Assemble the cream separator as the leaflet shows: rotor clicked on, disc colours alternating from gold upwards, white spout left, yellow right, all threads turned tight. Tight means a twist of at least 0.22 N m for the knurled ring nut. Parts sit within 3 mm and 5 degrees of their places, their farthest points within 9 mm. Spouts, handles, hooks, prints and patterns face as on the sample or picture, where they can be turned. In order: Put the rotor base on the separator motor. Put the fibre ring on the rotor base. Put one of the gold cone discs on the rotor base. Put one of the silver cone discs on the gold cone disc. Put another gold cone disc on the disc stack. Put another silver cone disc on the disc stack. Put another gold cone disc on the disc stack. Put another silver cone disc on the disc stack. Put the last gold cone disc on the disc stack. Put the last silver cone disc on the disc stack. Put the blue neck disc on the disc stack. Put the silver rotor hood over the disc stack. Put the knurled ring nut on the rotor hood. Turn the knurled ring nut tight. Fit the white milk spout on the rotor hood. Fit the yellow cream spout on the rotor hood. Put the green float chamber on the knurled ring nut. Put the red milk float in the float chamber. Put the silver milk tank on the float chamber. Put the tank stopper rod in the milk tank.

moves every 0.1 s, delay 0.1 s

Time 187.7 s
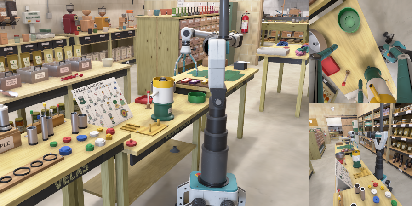C517 R556636858500600500503500400165t500411699i577544700m423544700e644573858

R533539545e525505480
R533540544e518506484
R533540544
R533540544
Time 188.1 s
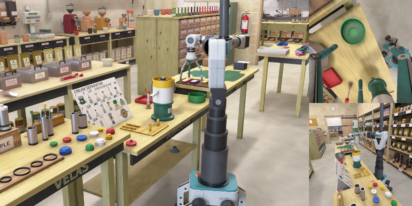C517 R567650874500600499503499400165t500411699i577544700m423544700e653575850

R532541543e506507494
R528546537e501512498
R522548529e497515502
R513542518e495514504
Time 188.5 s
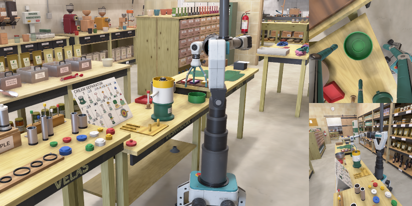C517 R578665889500600499503499400165t500411699i577544700m423544700e656577848

R506530509
R502517502
hold
R500501499
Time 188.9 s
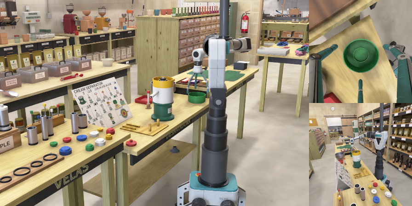C517 R581677894500600500503500400165t500411699i577544700m423544700e655581848

R500499499500500500500
hold
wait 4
R498499499
hold
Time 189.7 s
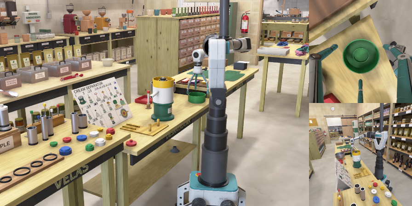C517 R581678894500600500503500400165t500411699i577544700m423544700e655581848

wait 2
R500498499
hold
R500499499t500503500i498499500m502499500
R500506498t500505500i497498500m504498500
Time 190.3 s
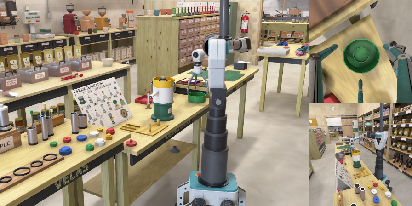C517 R581678894500600500503500400164t500412699i576544700m424544700e655581848

R500513497t500505500i497498500m504498500
R500522496t500505500i497498500m504498500
R499526497t500505500i497498500m503498500e493512504
R500522497t500505500i497498500m503498500
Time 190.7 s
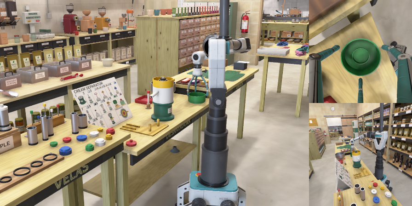C517 R581683894500600500503500400152t500418700i572542700m429542700e654581849

R499514498t500505500i497498500m503498500
Rt500505500i497498500m503498500
Rt500505500i497498500m503498500
Rt500505500i497498500m504498500
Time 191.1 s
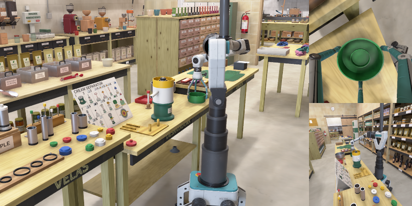C517 R581688893500600500503500400142t500424699i568539700m432539700e653584849

Rt500499500i497498500m504498500
Rt500498500i497498500m504498500
Ri497498500m504498500
Rt500502500i499500500m501499500
Rt500509501i491496501m509495501
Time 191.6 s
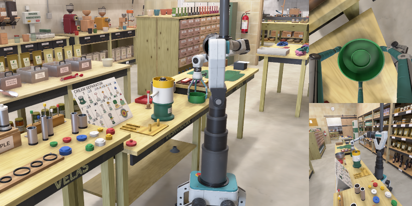C517 R581688893500600500503500400137t500425699i566537700m436537700e653584849

Rt500515501i483491502m517491502
Rt500517501i478488501m522488501
hold
Ri479487501
hold
R500497499
R500491499
R499481497
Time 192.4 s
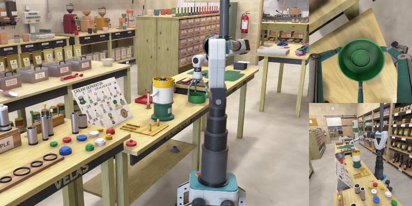C517 R581688893500600500503500400132t500429700i564537700m438536700e653584849

R495466492e503491499
R489452485e505490498
R483446476
R477445468
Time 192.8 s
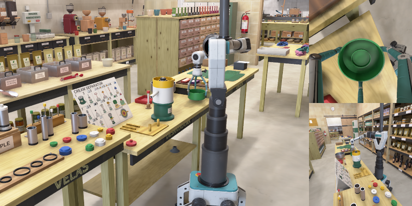C517 R579677891500600500503500400132t500429700i564537700m438536700e655580848

R474448462e497489504
R471450459e495492506
R471451458e490497509
R471452458
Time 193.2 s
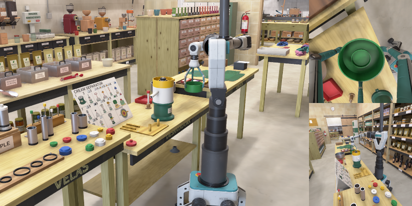C517 R571661880500600500503500400132t500429700i564537700m438536700e655577849

R470452459
R470452459
R470452458e475495520
R470453457e471497522
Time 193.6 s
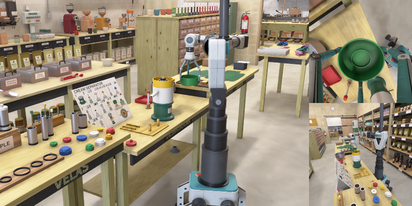C517 R560643864500600501503501400132t500429700i564537700m438536700e647574855

R470454457
R469455457e461488525
R469456455e456484525
R468458454e447487525
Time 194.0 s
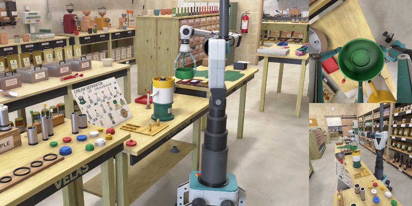C517 R551629851500600500503500400132t500429700i564537700m438536700e638572861

R467461452e440494525
R466463451e432497523
R465467449m521489501
R464472448
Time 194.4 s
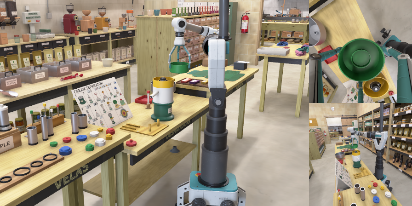C517 R540615835500600500503500400132t500429700i564537700m438536700e616569870

R463479446
R462486444
R461492443
R462499444e426493490
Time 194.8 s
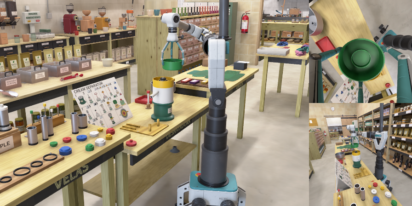C517 R527608817500600500503500400132t500429700i564537700m438536700e585567874

R466510450e442495489
R473520458e457501489
R484524473i478488502e478505494
R492522485e493507498
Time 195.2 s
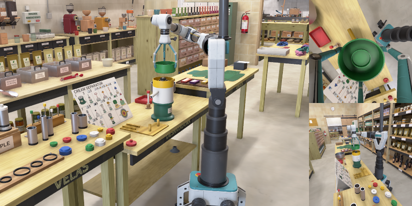C517 R514610799501600500503500400132t500429700i564537700m438536700e560565869

R498514494e504506502
hold
hold
hold
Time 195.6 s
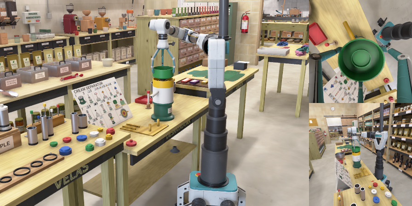C517 R512617796501600500503500400132t500429700i564537700m438536700e557567868

hold
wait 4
R502499498
Rm522490501
hold
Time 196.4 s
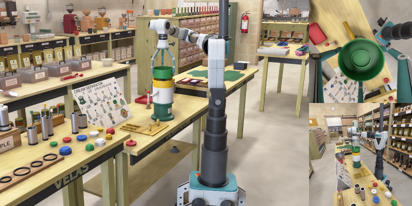C517 R512617796500600500503500400132t500429700i564537700m438537700e557567868

hold
R501500500
R501502501
R501507501
R501511500
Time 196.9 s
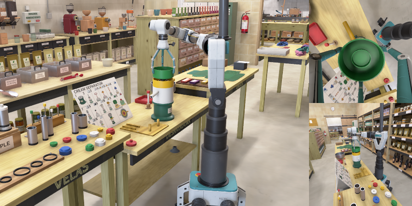C517 R512618796500600500503500400132t500429700i565537700m438537700e558567868

R501511499
R501508498
R501504498
hold
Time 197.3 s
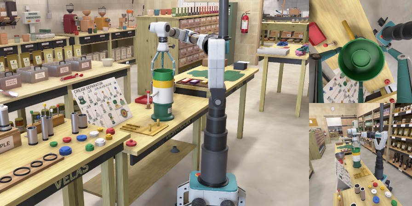C517 R512621797500600500503500400132t500429700i565537700m438537700e559568869

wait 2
Rt500507501i489494501m510494501
R500498499t500499500i500500501m500500501
Ri501500500m499501500
R501496499t500499500i501501500m499501500
R501491499t500498500i501501500m499501500
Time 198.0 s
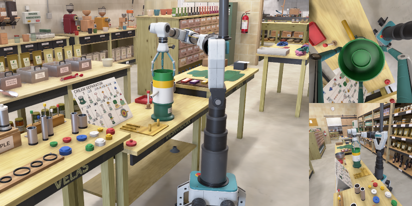C517 R512622796500600500503500400135t500428700i566538700m437538700e559569869

R501483498t500497500i502501500m498501500
R501475498t500490500i507504500m493503500
R501472498t500490500m492503500
R501478499i504502500
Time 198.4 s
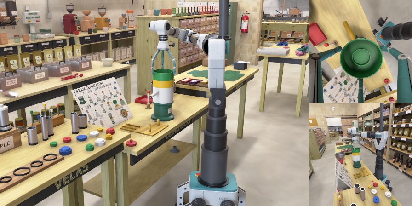C517 R512617796500600500503500400143t500423700i569540700m434540700e558567868

Ri500500499
R501495499500500500500
hold
hold
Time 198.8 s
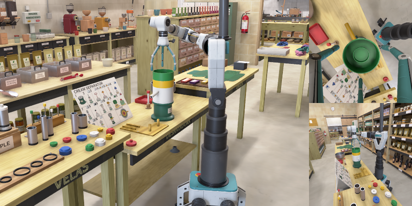C517 R512612797500600500503500400154t500416700i572542699m428542700e557566868

R499494495500496500500t500503500i497498500m501499499
R497490489500491500500t500508500i492495500m506496499
R490489473500485500500t500512500i489493501m509494500
R484493456500481500500t500512500i489493500m511494500e456492480
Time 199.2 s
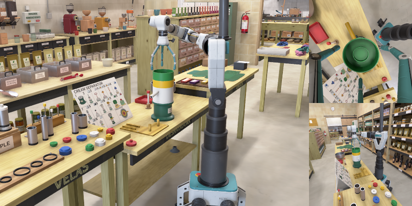C517 R512610795500600500509500400143t500422700i567539699m432539699e552565866

R478497442500479500500t500512500i489494500m511494500
R475499436500479500500t500512500i490494500m510494500
R475505434500478501500t500512500i489494500m511494500e444486459
R476511435500478501500t500512500i489494500m511494500e449489457
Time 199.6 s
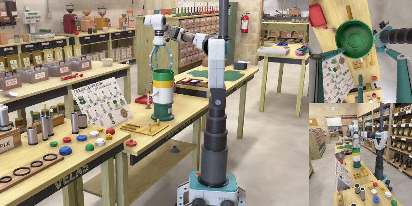C517 R505609779501600500530500405115t500436700i555532699m444532699e535562857

R476519437500478501500t500512500i489494500m511494500
R477525439499479500500t500512500i489494500m511494500
R477531441499479500500t500512500i490494500m510494500
R479535443499479501500t500512500i490494500m510494500
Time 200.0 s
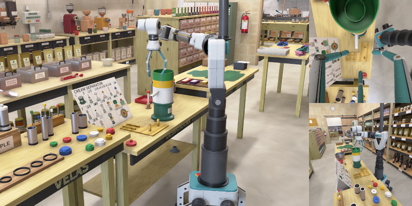C517 R496615757501600501554500416083t500452700i541524699m457525699e517560840

R480538444499478501500t500512500i490494500m510494500
R480541446499478501500t500512500i490494500m510494500
R480543447500478501500t500512500i490494500m510494500
R480544448500479501500t500511500i490494500m510494500
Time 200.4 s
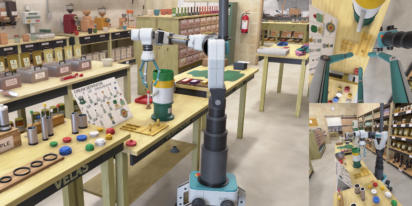C517 R489628737501600500574499433054t500468700i529516699m470517699e505567823

R481545449500479501500t500505500i496498500m504498500
R481546450499479501500t500503500i496498500m504498500
R481546451499478501500t500503499i497498499m503498499
R482547452499478501500t500507498i492495498m508495498
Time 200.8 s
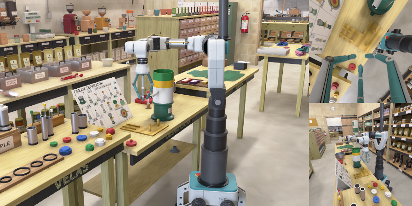C517 R482644720501600501589499454034t500478700i520512699m478513699e498575806

R482547451499478501500t500501500i500500501m500500501
R482548451499479501500t500497501i502501501m500500501
R482547451500482501500t500496501e499529450
R481547452500485502500
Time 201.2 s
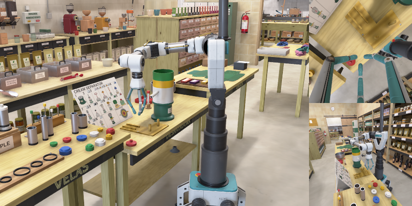C517 R475661703501600500598499479028t500480699i518510700m481511700e495583789

R482545453
R484543457499496501500
R489536469499499501500
R494527482
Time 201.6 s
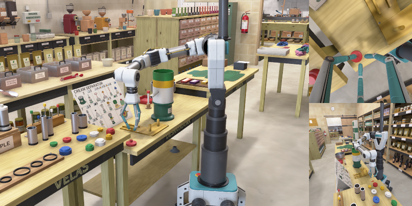C517 R469677687501600501600499492030t500479699i519511700m481511700e496593770

R497515492
R500507497
hold
hold
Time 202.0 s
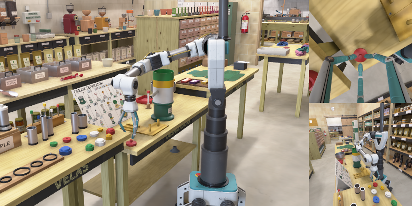C517 R467685682500600500600500493030t500479699i519511700m481511700e498596764

hold
hold
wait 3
R500499501
hold
